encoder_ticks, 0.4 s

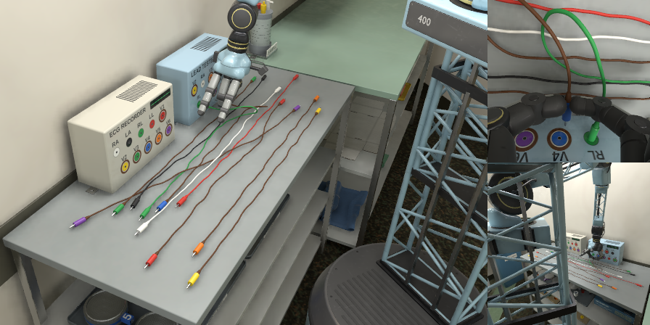R joints 71 64 13 105 -30 7 -76, 406 -526 47, 16 -2 -99, 75 65 11, 2, tips 0 -15 157, 30 122 159, 0 11 159, -30 126 155. Torso joints 756. Base. Camera 1052 678 790, -42 -70 -57, -87 49 4
2854,2779,2197,3243,1706,2133,1181,2,0,-15,157,30,122,159,0,11,159,-30,126,155,756,0,0,2048

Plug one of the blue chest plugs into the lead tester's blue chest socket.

2867,2796,2228,3186,1698,2221,1217,0,0,7,142,30,126,155,0,-23,132,-30,127,155,755,0,0,2048
